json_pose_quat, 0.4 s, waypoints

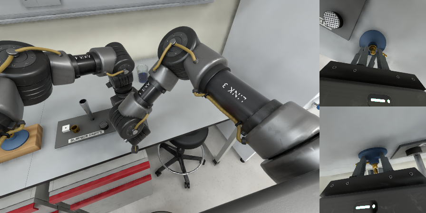R 548 -4 26, 71 7 -70, -9 100 0, 41. L 580 -2 62, 0 0 -100, 42 -91 0, 24. Camera 126 -21 576, 65 -18 -73, -27 -96 0
{"right": {"position": [0.548, -0.004, 0.026], "rotation": [0.386, -0.040, 0.921, 0.019], "gripper": 0.041}, "left": {"position": [0.580, -0.002, 0.062], "rotation": [0.001, 0.977, 0.214, 0.001], "gripper": 0.024}}

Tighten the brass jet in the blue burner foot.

{"right": {"position": [0.549, -0.005, 0.024], "rotation": [0.384, -0.040, 0.922, 0.016], "gripper": 0.040}, "left": {"position": [0.581, -0.002, 0.061], "rotation": [0.001, 0.780, 0.626, 0.001]}}
